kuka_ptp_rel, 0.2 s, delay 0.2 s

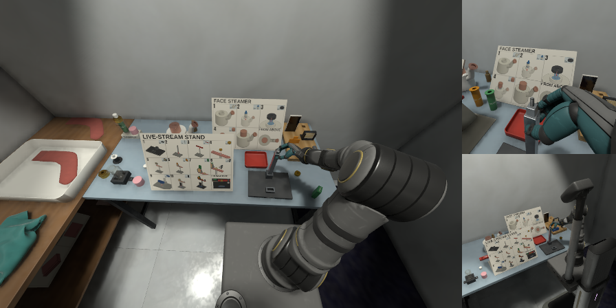R joints 39 12 10 128 79 47 -72, 447 -30 1000, 6 67 -74, 100 -9 0, 14, tips 14 25 104, 20 51 106, 4 52 105. Torso joints 577. Base. Head 2 52. Camera 14 161 1543, 62 2 -78, 4 -100 0

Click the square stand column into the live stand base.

PTP_REL {A1 0.03, A2 0.66, A3 0.00, A4 -0.10, A5 0.41, A6 -0.15, A7 -0.74}
GRIP(0.4)
